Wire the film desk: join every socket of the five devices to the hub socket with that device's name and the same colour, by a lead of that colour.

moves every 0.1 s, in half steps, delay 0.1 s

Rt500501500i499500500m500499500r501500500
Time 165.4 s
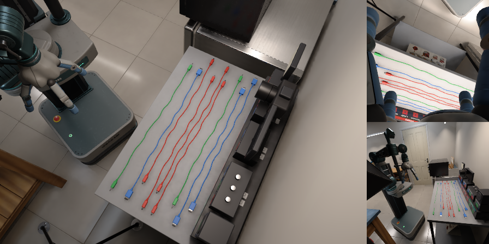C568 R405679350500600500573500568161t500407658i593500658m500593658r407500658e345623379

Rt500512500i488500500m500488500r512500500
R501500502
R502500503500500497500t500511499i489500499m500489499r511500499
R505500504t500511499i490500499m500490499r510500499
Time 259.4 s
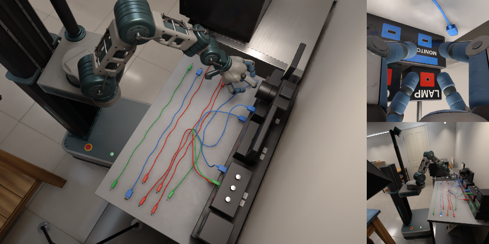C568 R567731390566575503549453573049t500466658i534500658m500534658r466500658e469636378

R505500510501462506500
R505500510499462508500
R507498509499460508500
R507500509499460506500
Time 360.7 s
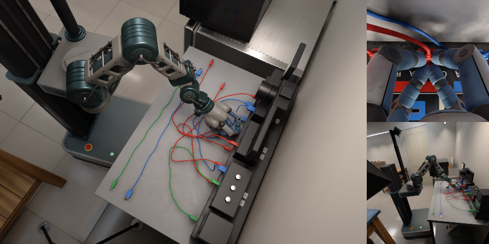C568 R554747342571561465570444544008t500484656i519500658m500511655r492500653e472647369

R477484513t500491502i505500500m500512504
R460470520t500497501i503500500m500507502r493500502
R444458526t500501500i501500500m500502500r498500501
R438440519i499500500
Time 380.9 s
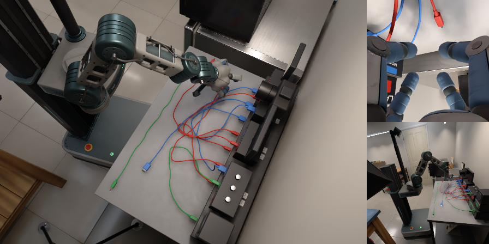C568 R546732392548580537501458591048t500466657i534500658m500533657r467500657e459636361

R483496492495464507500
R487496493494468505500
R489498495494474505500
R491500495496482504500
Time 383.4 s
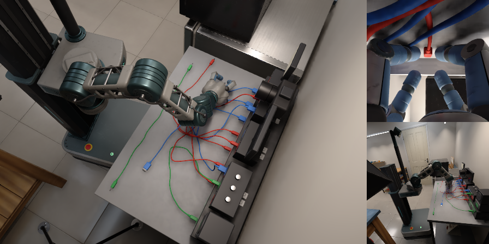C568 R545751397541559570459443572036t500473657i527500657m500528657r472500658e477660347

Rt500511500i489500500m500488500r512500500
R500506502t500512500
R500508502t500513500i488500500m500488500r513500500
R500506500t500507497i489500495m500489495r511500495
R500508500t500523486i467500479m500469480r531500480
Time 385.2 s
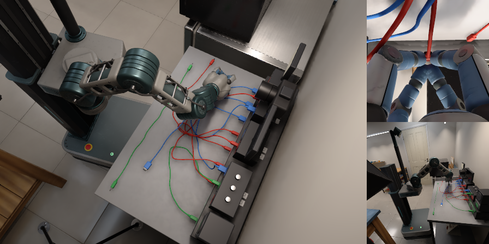C568 R545735397543559569462443573004t500484657i517500657m500508653r492500653e470650349

R511440511500536500500
R511458511500538500500
R511470509500538500500
R511478509498538500500
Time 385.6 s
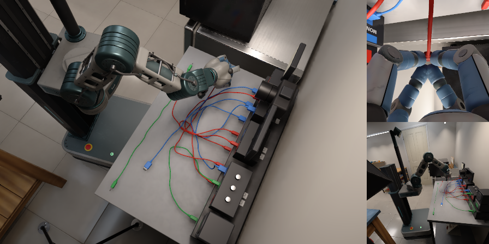C568 R548721399557559557481443580004t500484657i517500657m500508653r492500653e459637356

R511486511498538500500
R513490511498538500500
R513492509498540502500
R511494509500540502500
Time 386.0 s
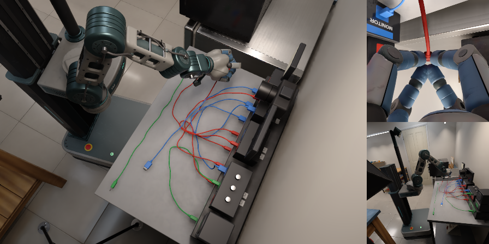C568 R551718400570560539503443582004t500484657i517500657m500508653r492500653e452631365

R511496511500538500500
R513500509498538500500
R515500508498540502500e513504549
R517500510498540502500
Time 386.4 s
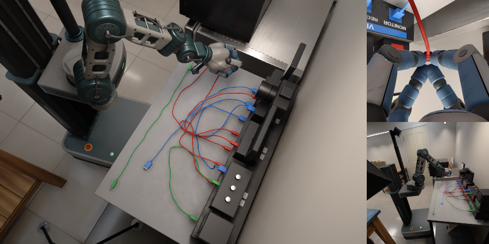C568 R553717401578560518526443578004t500484657i517500657m500508653r492500653e452629374

R517500508498540500500
R519502508498540500500
R523502506500540502500
R526504501500540502500
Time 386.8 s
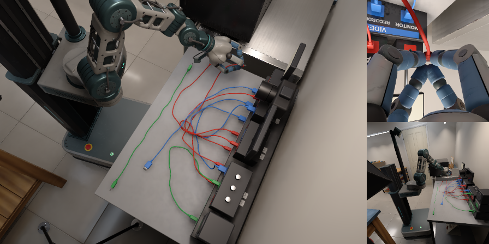C568 R557717402579561495547444568004t500484657i517500657m500508653r492500653e456631385

R534506496498540502500
R544508495498538500500
R551510489500532500500
R558512480500524500500
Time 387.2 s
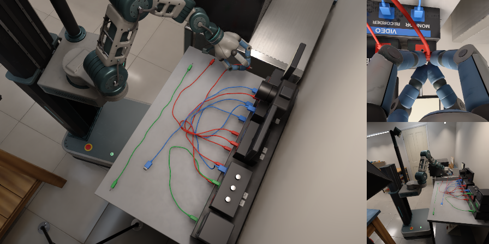C568 R564717401574562473565444552004t500484657i517500657m500508653r492500653e466635397

R552512476500514500500
R536510482
R519504490
R508500495
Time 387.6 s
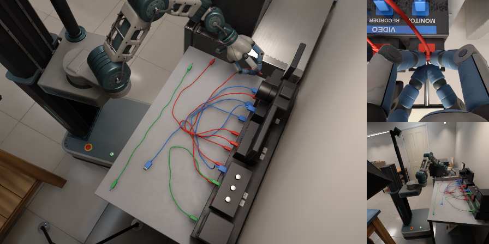C568 R574720397570562465571444543004t500484657i517500657m500508653r492500653e476640401

hold
hold
hold
R502504498
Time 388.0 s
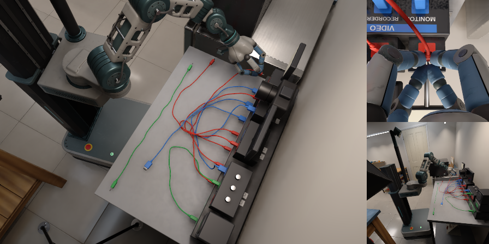C568 R575720397570562465571444544004t500484657i517500657m500508653r492500653e476641401

R506510497
R509516493
R513520493
R513520491
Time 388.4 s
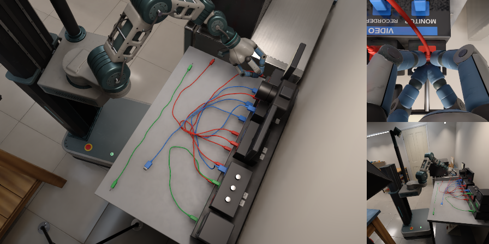C568 R577722396571562465571444544004t500484657i517500657m500508653r492500653e477642401

R513514493
R511508493
R510502495
R510500495
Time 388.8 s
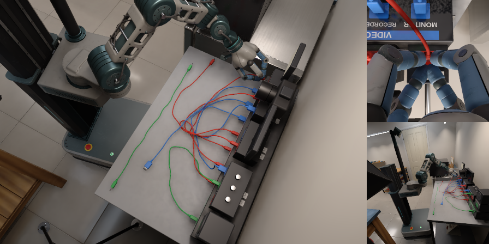C568 R579725394570562465571444544004t500484657i517500657m500508653r492500653e480644401

R512500495
R511500493
R510500495
R513502495
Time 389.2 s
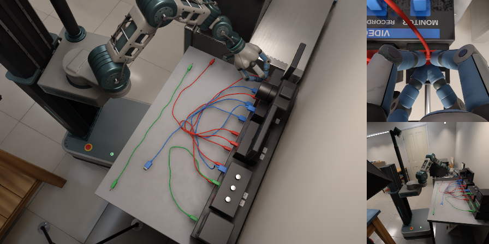C568 R581725393570562465571444544004t500484657i517500657m500508653r492500653e482645400

R517504492
R521502490498500498500
R525502487498500496500
R529502485
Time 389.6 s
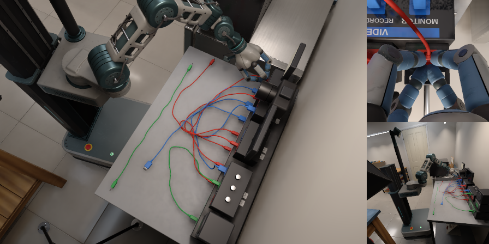C568 R583725393570562465571445544004t500485656i517500657m500508653r492500653e483646401

R525502487500500496500
R525502487
hold
R525502487
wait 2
R511502493t500519489i471500482m500477484r523500484
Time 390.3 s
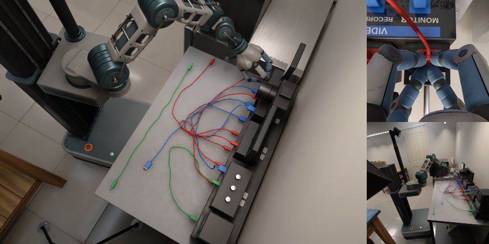C568 R583725392570562465571445545004t500485656i517500657m500508653r492500653e484646401

R500502500t500499500i499500500m500501500r500500501
R498502500t500498500i502500500m500502500r498500500
R494504503t500497499i503500499m500503499r497500499
R487502505t500490500i509500499m500511500r489500500
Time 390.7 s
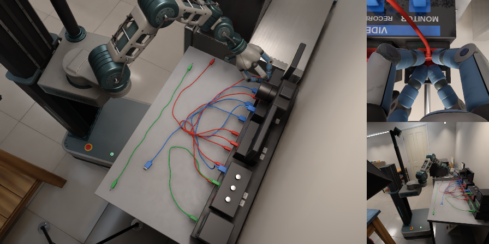C568 R583725392571560464570444544011t500482657i520500658m500511655r488500655e483646401

R473496513t500482500i516500499m500519502r481500502
R452486525t500485501i515500500m500518503r482500503
R435482529500502500500t500494501i507500500m500513502r488500502
R415478517500512502500i501500500r494500501e448474506
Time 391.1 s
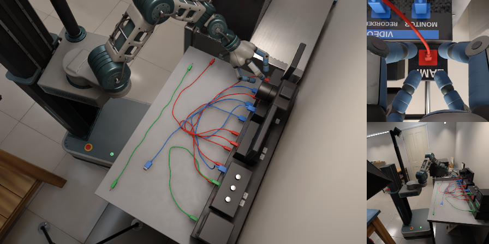C568 R576724396571560464570444544045t500465657i535500657m500529656r471500657e479643402

R405478496502522504500i498500500
R410482469505530506500m500502501r498500500
R422488450505536508500
R431494439505540508500
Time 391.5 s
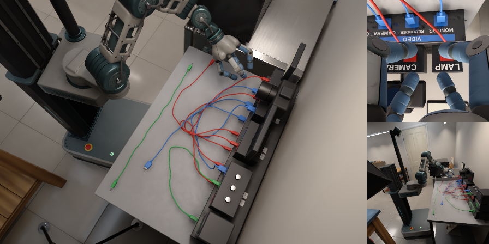C568 R557720393563563455577445531049t500466658i534500657m500533657r467500657e469637402

R435494437505540508500
R435494437505540506500
R435496435505540506500
R435498437507540505500
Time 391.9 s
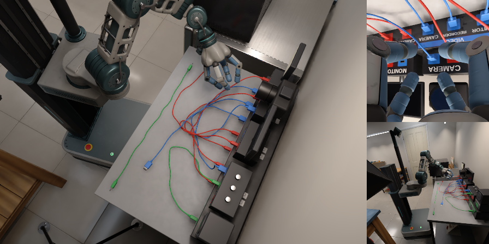C568 R541718378544568441585447503049t500466658i534500657m500534658r466500657e464634397

R435500437507540505500
R435500435507538505500
R435502435507538505500
R435504435507538505500
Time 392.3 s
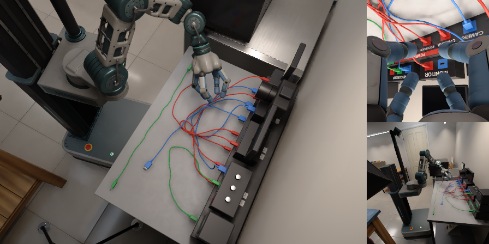C568 R528719367527572436584450480049t500466658i534500657m500534658r466500657e462632393

R435506437508538503500
R435508437508538501500
R433510437508538501500
R433512437508538501500
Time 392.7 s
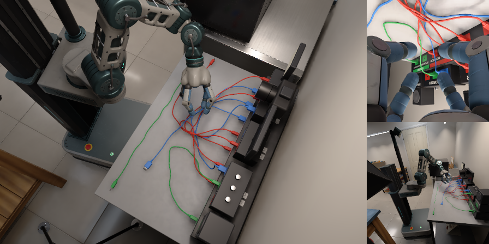C568 R514720353508576435576453455049t500466658i534500657m500534658r466500657e459630386

R435512437508538501500
R435514437508538501500
R435516437508538501500
R433518437508538499500
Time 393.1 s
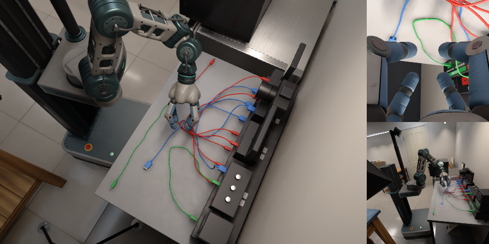C568 R499723340490579440561457433049t500466658i534500657m500534658r466500657e455629377

R433520437508538497500
R433520439508536497500
R435520441508536497500e475504452
R444516448506532497500
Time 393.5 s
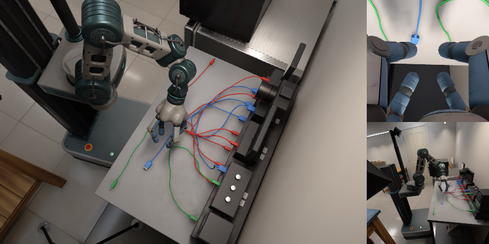C568 R485728327476583449539460417049t500466658i534500657m500534658r466500657e451629369

R453514455504526498500
R469510471504518498500
R480506482502510498500
R489502491500504500500
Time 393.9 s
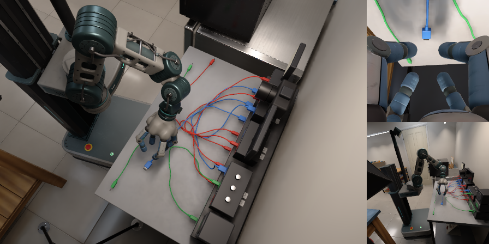C568 R476730319470585457523462410049t500466658i534500657m500534658r466500657e447629361

hold
R502500502500500500500
hold
R500498500
R500500498
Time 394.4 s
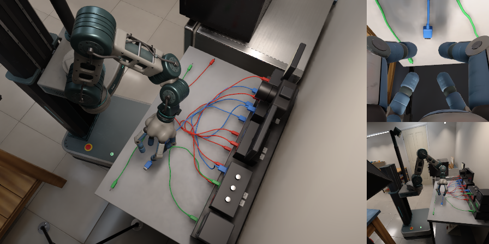C568 R475731318469585457522462410049t500466658i534500657m500534658r466500657e447629361

R498504496496500502500
R495512492491500507500
R493520491485500512500
R490528485481502514500
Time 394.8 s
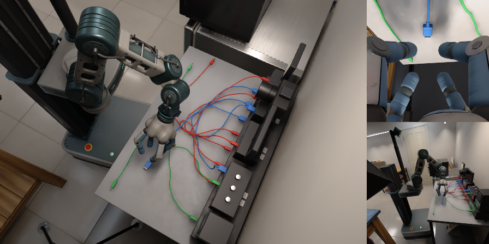C568 R474732317466582453524459412049t500466658i534500657m500534658r466500657e449630361

R486534479476502517500
R486540479474502519500
R486544481474500519500
R488546485479500514500
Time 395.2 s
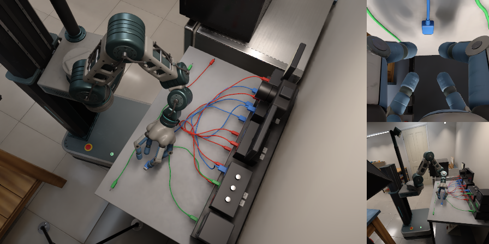C568 R471739312456568441528448419049t500466658i534500657m500534658r466500657e464638364

R493548489485500510500
R495542494492500505500
R498530498
R500518500
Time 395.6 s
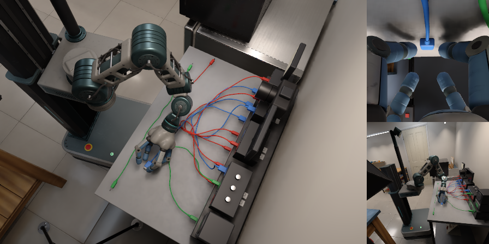C568 R469748310451559435532443425049t500466658i534500657m500534658r466500657e477649366

hold
hold
hold
R500504500t500511500i489500500m500487499r511500500
R502506500
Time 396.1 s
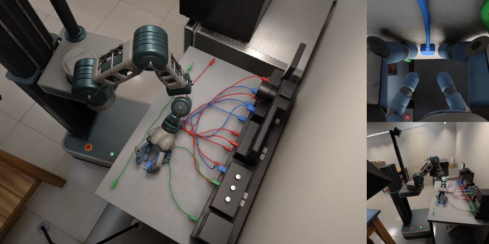C568 R469750310452559435532443424047t500468657i532500657m500534658r467500657e479650366

R500508500t500512500i489500500m500487500r512500500
R500506500t500499500i501500500m500489500r512500500
R500506500t500513493i481500490m500483491r517500491
R500508500t500526484i462500475m500468476r533500476
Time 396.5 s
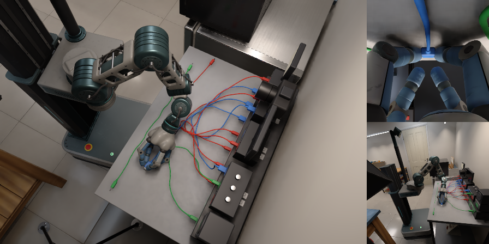C568 R470751310452559435532442425022t500476658i525500658m500517657r482500657e479651366

Rt500535476i451500460m500461463r539500463
Rm500468470r532500470
Ri453500462m500470472r531500472
R500500500
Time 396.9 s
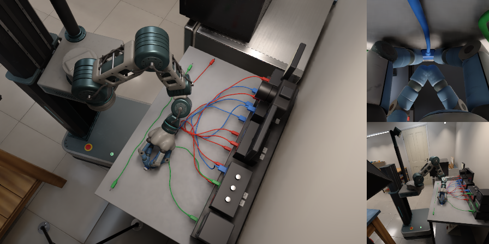C568 R470751310452559435531442425010t500479656i522500656m500508650r491500650e480652366

R498490500
R498474500500500502500
R500450500
R502432502
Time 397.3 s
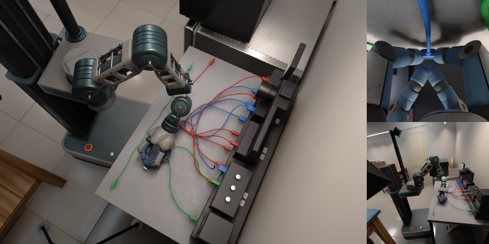C568 R469748310452559435532443425010t500479656i523500656m500508650r491500650e478650366

R504412504500496500500
R511400507500490500500t500532479i453500461
R522406516500480500500
R535420524500470502500
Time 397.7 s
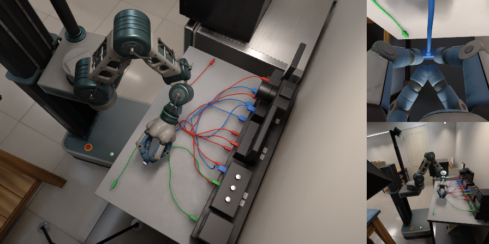C568 R471729311456560433535443426010t500479656i523500656m500508650r491500650e468638368

R541440530498464502500
R544460532498462500500
R543476530500462500500
R545486529500462500500
